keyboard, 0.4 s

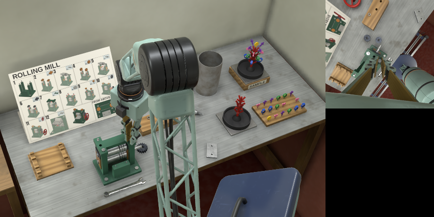R -56 1430 1145, 0 100 0, 78 0 -62, 12. Base. Camera 1611, 3 74 67, 100 -4 0

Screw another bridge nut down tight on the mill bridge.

> e35 j1 x5
